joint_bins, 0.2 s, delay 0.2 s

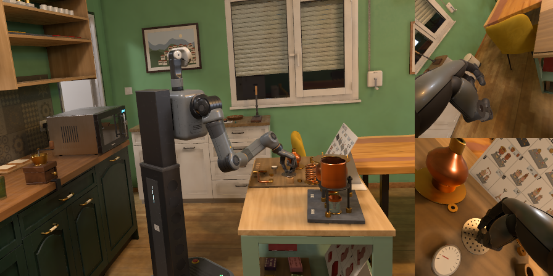R joints 0 17 -12 102 -14 -77 58, 528 -329 818, -1 0 -100, 75 -66 0, 7, tips 17 34 123, 25 58 125, 6 56 124, -13 41 58. L joints 10 37 10 126 39 -97 13, 521 351 1056, 0 0 -100, -100 9 0, 17, tips 17 -23 108, 26 -69 109, 6 -44 75, -13 -40 67. Torso joints 700. Base. Camera -1165 -1654 1464, 63 75 -20, 75 -65 -8

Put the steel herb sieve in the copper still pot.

133 129 135 146 133 107 118 0 128 128 128 128 128 128 128 128 128 128 128 128 128 128 128 128 128 128 128 45 128 128 128 128 128 128 128 128 128 128 128 128 128 128 128 128
